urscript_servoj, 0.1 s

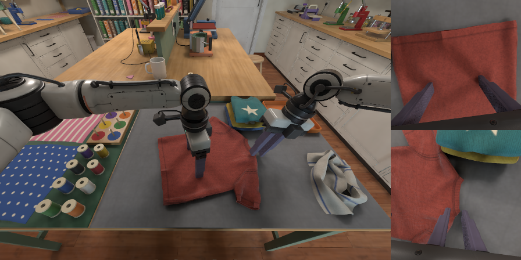R joints 106 56 -114 106 -73 67 38, 446 -215 848, 0 26 -97, 11 -96 -26, 26. L joints 89 14 -92 95 89 -88 6, 422 2 834, 0 0 -100, 96 26 0, 101. Torso joints 287. Base. Head 0 46. Camera 150 0 1258, 70 0 -72, 0 -100 0
servoj([1.8573, 0.9710, -1.9832, 1.8490, -1.2660, 1.1734, 0.6656]) # right
rq_move(204) # right
servoj([1.5547, 0.2391, -1.6102, 1.6534, 1.5517, -1.5283, 0.1097]) # left
rq_move(54) # left
set_torso([0.287])
set_base([0.000, 0.000, 0.0000])
set_head([-0.0009, 0.7982])

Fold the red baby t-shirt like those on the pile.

servoj([1.8573, 0.9708, -1.9831, 1.8487, -1.2655, 1.1742, 0.6643]) # right
servoj([1.5506, 0.2388, -1.6138, 1.6519, 1.5486, -1.5246, 0.1075]) # left
set_base([0.000, 0.000, 0.0001])
set_head([-0.0009, 0.8002])
